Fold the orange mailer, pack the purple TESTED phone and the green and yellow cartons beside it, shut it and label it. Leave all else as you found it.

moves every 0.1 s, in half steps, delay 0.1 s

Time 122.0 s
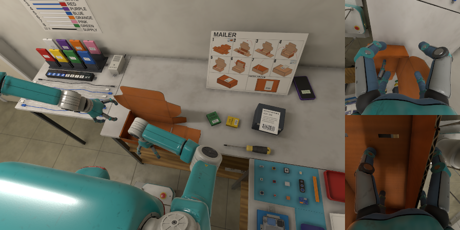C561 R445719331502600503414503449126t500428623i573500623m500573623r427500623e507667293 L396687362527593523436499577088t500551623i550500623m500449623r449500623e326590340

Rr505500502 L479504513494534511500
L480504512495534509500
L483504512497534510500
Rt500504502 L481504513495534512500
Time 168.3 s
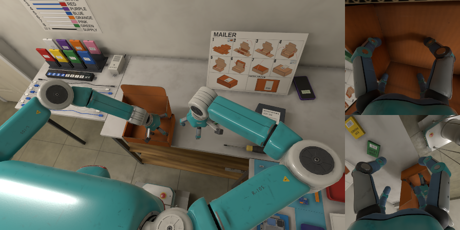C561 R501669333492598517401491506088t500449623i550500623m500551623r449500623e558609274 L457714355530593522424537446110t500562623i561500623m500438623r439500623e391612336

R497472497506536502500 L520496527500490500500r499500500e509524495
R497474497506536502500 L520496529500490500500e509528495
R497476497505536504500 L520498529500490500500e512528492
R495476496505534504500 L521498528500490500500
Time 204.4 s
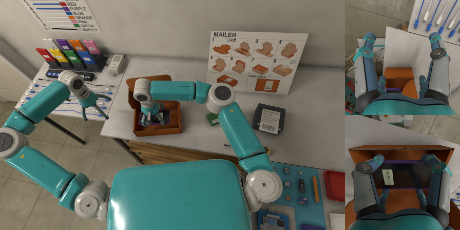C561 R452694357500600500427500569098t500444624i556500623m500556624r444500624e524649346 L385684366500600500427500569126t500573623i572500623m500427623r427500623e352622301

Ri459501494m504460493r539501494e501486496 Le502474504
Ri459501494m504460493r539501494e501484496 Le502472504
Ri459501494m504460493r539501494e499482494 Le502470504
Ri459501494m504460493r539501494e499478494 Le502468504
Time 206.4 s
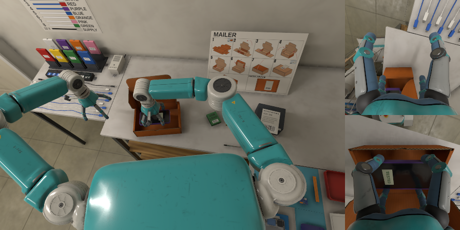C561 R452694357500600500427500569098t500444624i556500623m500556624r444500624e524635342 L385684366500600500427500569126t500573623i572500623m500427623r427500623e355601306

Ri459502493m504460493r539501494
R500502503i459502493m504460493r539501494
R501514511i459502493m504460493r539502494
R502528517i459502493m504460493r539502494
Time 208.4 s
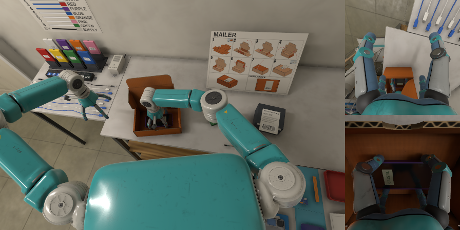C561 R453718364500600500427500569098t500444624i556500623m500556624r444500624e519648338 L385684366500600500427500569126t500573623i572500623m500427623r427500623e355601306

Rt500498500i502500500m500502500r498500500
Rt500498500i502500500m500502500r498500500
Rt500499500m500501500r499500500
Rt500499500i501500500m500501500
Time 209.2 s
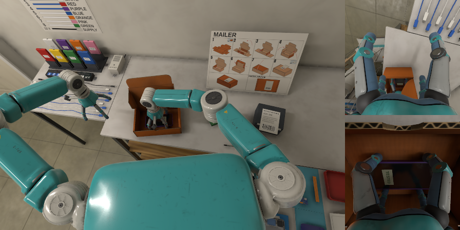C561 R452718364500600500427500569105t500440624i559500624m500559624r441500624e519648338 L385684366500600500427500569126t500573623i572500623m500427623r427500623e355601306

R501494498508500499500
R501490496518500500500
R501486496527500502500
R501484498533500501500
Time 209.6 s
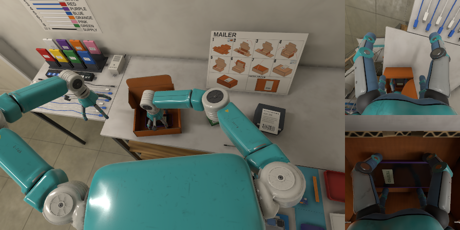C561 R453716364499599512427491568106t500440624i560500624m500559624r441500624e521646340 L385684366500600500427500569126t500573623i572500623m500427623r427500623e355601306

R500484503536500501500m500498500r501500500
R501484506537500502500e502474507
R499488507536498501500r501500500
R500488510531500500500
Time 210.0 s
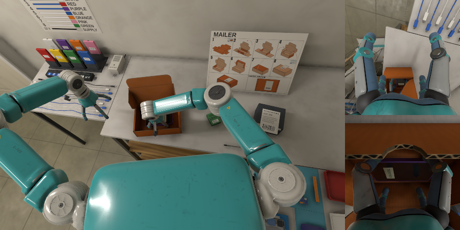C561 R452713366498592539427472563105t500440624i560500624m500558624r441500624e522641341 L385684366500600500427500569126t500573623i572500623m500427623r427500623e355601306

R501490511523500501500
R501494511517500501500 L501498498
R501496508511500499500
hold
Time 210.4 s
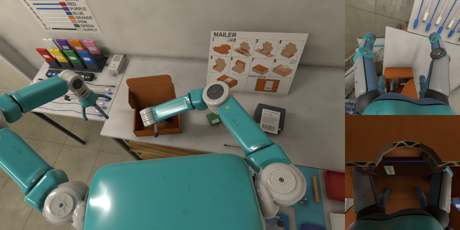C561 R452712368498586551427464559104t500440624i560500624m500558624r442500624e521640341 L385684366500600500427500569126t500573623i572500623m500427623r427500623e355601306

R500486497497500500500
R501470486490500500500i499500500
R500456474480500499500m500501500
R500448466472500500500r499500500
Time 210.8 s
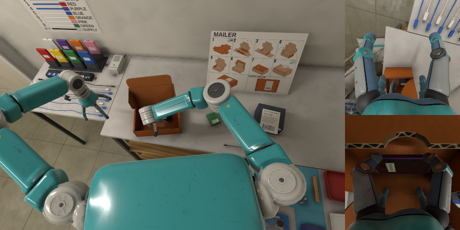C561 R453707366499590544427469561104t500440624i559500624m500558624r442500624e523637342 L385684366500600500427500569126t500573623i572500623m500427623r427500623e355601306

R501448464466500500500
R502452466464500499500m500501500
R508458455466500498500
R517462442466500498500e521488507
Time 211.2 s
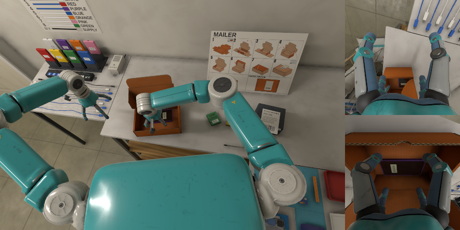C561 R454697357499598520427486567105t500440624i559500624m500559624r441500624e526634343 L385684366500600500427500569126t500573623i572500623m500427623r427500623e355601306

R522472438472500500500e525492508
R524482442480500499500m500501499
R521488453486502499500
R515492466490502500500
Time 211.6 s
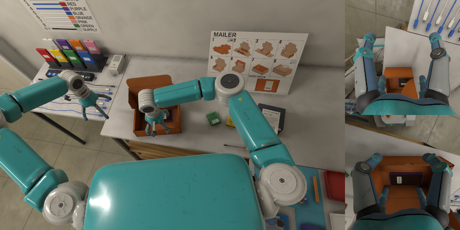C561 R458693345500600503427498569105t500440624i559500624m500559623r441500624e531633345 L385684366500600500427500569126t500573623i572500623m500427623r427500623e355601306

R509494476493500499500
hold
hold
hold
Rt500499500i503500499m500501501r497500499
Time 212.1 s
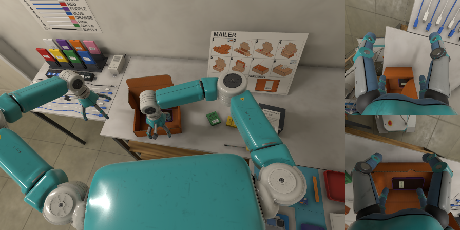C561 R460693342500600500427500569106t500440624i559500624m500560623r441500624e532633345 L385684366500600500427500569126t500573623i572500623m500427623r427500623e355601306

Rt500496500i509500498m500504501r487500498
Rt500491500i522500494m500509501r475500493
Rt500491500i532500488m500511500r473500490
Rt500491499i526500489r476500488
Rr484500490
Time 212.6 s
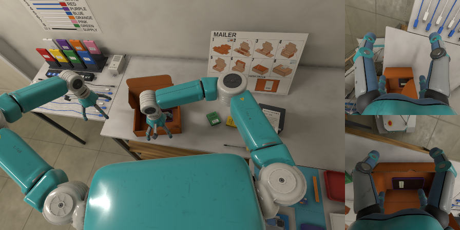C561 R460693342500600500427500569125t500431624i584500617m500570624r417500617e532633345 L385684366500600500427500569126t500573623i572500623m500427623r427500623e355601306

Ri508500494
Rt500499500
Rt500501501r498500498
R515498497500502500500t500511501m500491500r499500499
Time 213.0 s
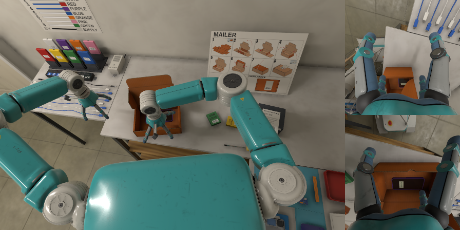C561 R460693342500600500427500569126t500427623i596500609m500572623r405500609e532633345 L385684366500600500427500569126t500573623i572500623m500427623r427500623e355601306

R541498495500508500500t500513500m500488500
R570498493500514500500
R590498491500518500500t500507499m500490499
R599498493500518500500t500506500m500490500
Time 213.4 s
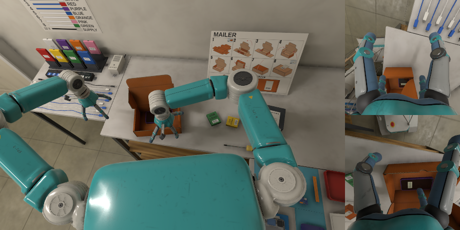C561 R473693341500600500434500575105t500441623i596500609m500560624r404500609e546634347 L385684366500600500427500569126t500573623i572500623m500427623r427500623e355601306

R599500496500520500500t500506500m500489500e601494497
R599504506498520499500t500506500m500496500e599494490
R598506519498520499500t500506500m500496500e596496484
R594510534498520499500t500501501m500499500
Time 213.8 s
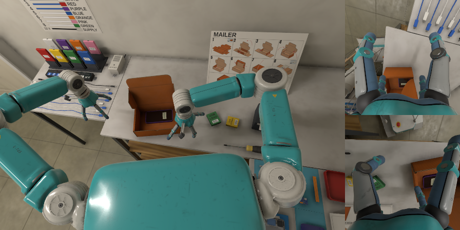C561 R495694343500600500446500584090t500448623i596500609m500551623r404500609e568633345 L385684366500600500427500569126t500573623i572500623m500427623r427500623e355601306

R585514544500520500500t500503500i499500501m500487499r502500502
R582514552501520498500t500500499i500500499m500497500r499500500
R579516558501520498500t500503500
R570514553500516500500t500503500m500497500
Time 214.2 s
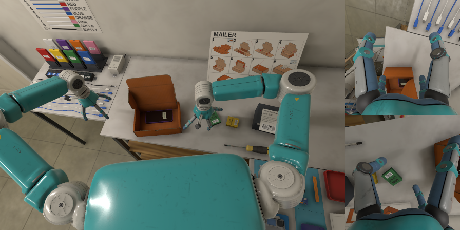C561 R513698354500600500460500591082t500450623i595500610m500545623r404500609e584633339 L385684366500600500427500569126t500573623i572500623m500427623r427500623e355601306

R554510542500512500500m500502500
R538506529501510498500i502500498
R528504520501508498500i502500498
R517502511i502500498
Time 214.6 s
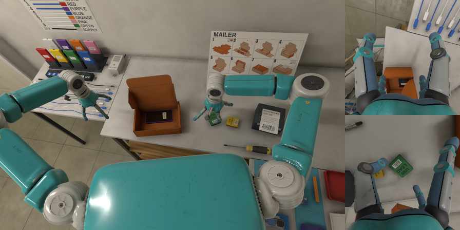C561 R523700362500600500467500594080t500453623i593500612m500547623r405500610e590634336 L385684366500600500427500569126t500573623i572500623m500427623r427500623e355601306

Ri502500498
Ri502500498
Ri504500496
hold
R500504500
R502518501
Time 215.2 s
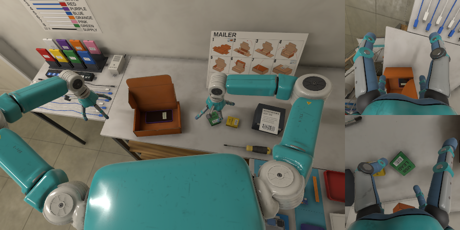C561 R524700362500600500467500594081t500453623i592500612m500547623r405500610e590634336 L385684366500600500427500569126t500573623i572500623m500427623r427500623e355601306

R502532501500502500500
R502540504
R502544504
R502546501
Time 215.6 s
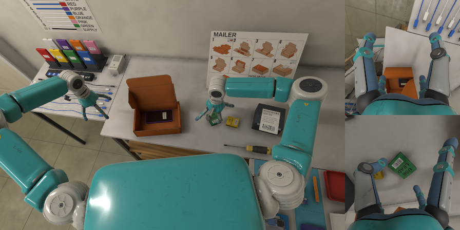C561 R524708363500600500468500595081t500453623i592500612m500547623r405500610e589639336 L385684366500600500427500569126t500573623i572500623m500427623r427500623e355601306

R503540500
R501532498e494512501
R501520498
R498510499
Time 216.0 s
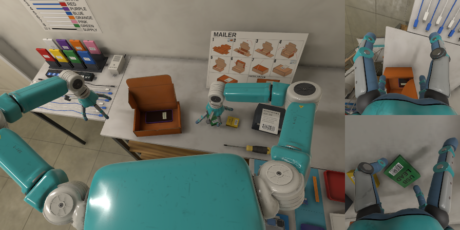C561 R524717364500600500468500595081t500453623i592500612m500547623r405500610e588642336 L385684366500600500427500569126t500573623i572500623m500427623r427500623e355601306

R500506497
hold
hold
Rm500499500r499500499
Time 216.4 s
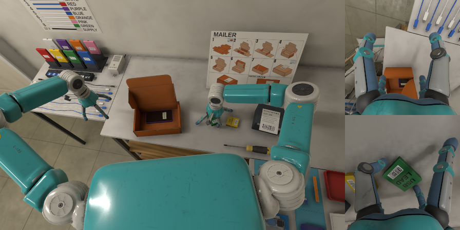C561 R524718364500600500468500595081t500453623i592500612m500547623r405500610e588643336 L385684366500600500427500569126t500573623i572500623m500427623r427500623e355601306

Rt500505500m500495500
hold
Rm500495500
Rt500505500m500495500
Rt500505500m500495500
Rt500505500m500495500
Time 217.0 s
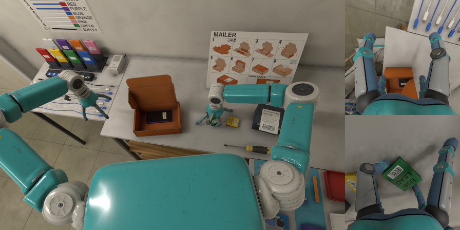C561 R524718364500600500468500595069t500459623i592500612m500541623r405500610e588643336 L385684366500600500427500569126t500573623i572500623m500427623r427500623e355601306

Rt500505500m500495500
Rt500503500m500495500
Rt500505499i504500497m500492499r499500499
Rt500512497i501500499m500483495r501500501
Rt500519494i498500501m500474491r504500503
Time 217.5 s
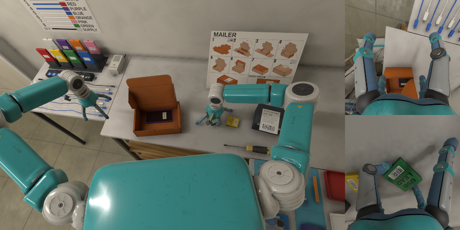C561 R524718364500600500468500595062t500462624i593500611m500538624r406500610e588643336 L385684366500600500427500569126t500573623i572500623m500427623r427500623e355601306

Ri495500504m500474491r506500505
Rt500520494i495500504m500474491r506500505
Ri495500504r505500504
Ri494500504r504500503
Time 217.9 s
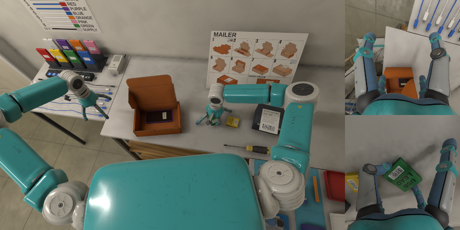C561 R524718364500600500468500595059t500464623i589500614m500537623r411500615e588643336 L385684366500600500427500569126t500573623i572500623m500427623r427500623e355601306

Ri494500504m500473491r503500502
hold
Ri496500503
Rr502500501
